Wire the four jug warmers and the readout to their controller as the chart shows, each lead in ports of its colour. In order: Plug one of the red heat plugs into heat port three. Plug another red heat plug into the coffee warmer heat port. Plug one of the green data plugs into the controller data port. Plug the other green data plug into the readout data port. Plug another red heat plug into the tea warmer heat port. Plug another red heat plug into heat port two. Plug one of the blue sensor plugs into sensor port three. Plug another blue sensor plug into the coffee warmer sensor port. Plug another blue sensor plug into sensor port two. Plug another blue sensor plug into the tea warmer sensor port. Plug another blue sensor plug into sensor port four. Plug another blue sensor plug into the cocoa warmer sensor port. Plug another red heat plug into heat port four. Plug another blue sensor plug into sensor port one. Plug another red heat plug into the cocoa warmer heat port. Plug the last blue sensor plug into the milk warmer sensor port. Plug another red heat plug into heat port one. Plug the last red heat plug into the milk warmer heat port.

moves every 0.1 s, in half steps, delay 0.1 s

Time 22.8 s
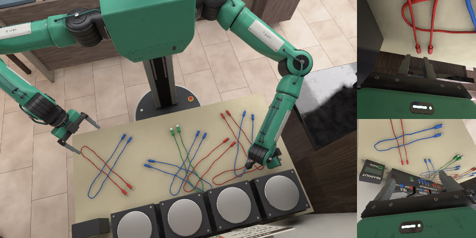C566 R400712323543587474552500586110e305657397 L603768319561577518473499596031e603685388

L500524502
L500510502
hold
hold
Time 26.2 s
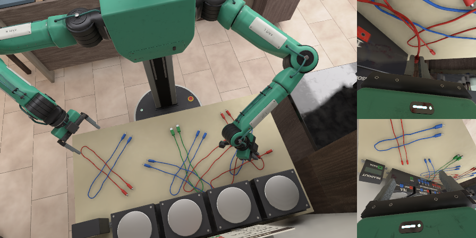C566 R400712323543587474552500586110e305657397 L574757315559577476538500593011e604678387

L407500493500554500500e486496480
L408502491500554500500
L410504490502554500500
L415506485502554500500
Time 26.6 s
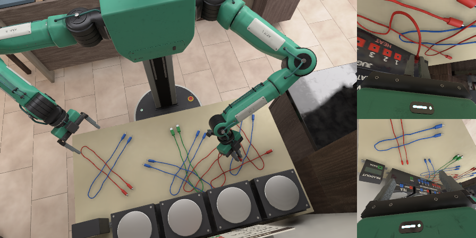C566 R400712323543587474552500586110e305657397 L554757313545577455571500570011e601677383

L427510477500552502500e482496479
L448518459500548502500
L470524444500542502500
L492524447500530500500
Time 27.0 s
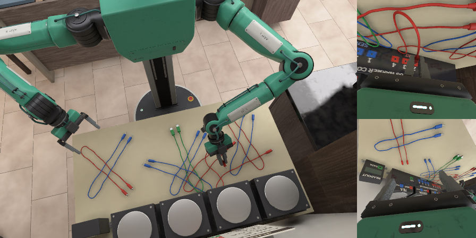C566 R400712323543587474552500586110e305657397 L538760307524578442593499538011e598677379

L504518458500520500500
L505510477e497496495
Le497496495
hold
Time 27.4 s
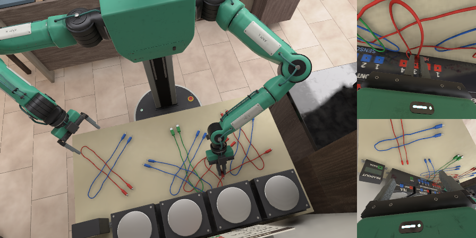C566 R400712323543587474552500586110e305657397 L537764298515578439597499522011e596677377

hold
hold
hold
hold
L503498503
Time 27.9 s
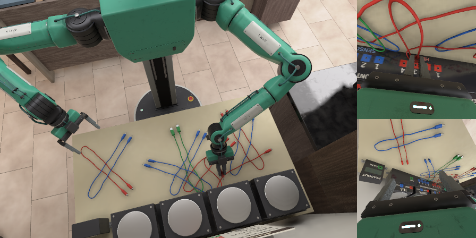C566 R400712323543587474552500586110e305658397 L537764298515578439597499523011e596677377

hold
hold
hold
L508500481498502502500
L515502462496502501500
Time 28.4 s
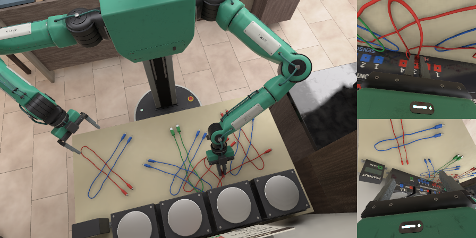C566 R400712323543587474552500586110e305658397 L537764298515578439597499523011e597677377

L513502462
L509500471
L504498481e490496490
L503496486e494494492
